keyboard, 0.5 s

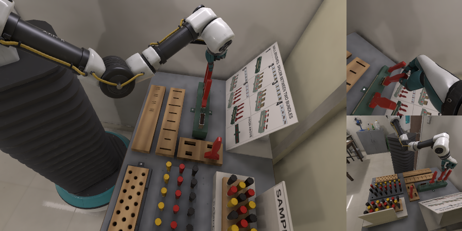R 166 499 602, 13 99 0, 17 -2 98, 2, tips 15 36 124, 15 61 125, 7 45 63, -10 43 56, -22 42 51. Base. Camera 704, 2 81 58, 100 -3 0

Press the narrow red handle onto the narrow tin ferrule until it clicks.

> a1 f10 x2
